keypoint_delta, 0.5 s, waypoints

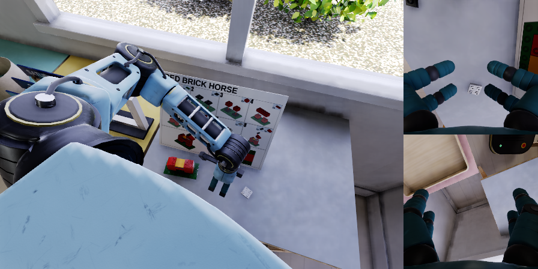R 470 274 -190, 0 100 0, -77 0 64, 112, tips 19 -66 131, 19 66 131, -19 66 131, -19 -66 131. L 73 653 201, -1 100 0, 45 0 89, 37, tips 19 27 111, 19 -26 111, -19 -27 111, -19 27 111. Base. Head 40 60. Camera 723, 0 87 50, 100 0 0

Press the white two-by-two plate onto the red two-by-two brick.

R500500499500500501500500501t500500500i500500500m500500500r500500500 L601520457515499497488500504t500500500i500500500m500500500r500500500 B500500500
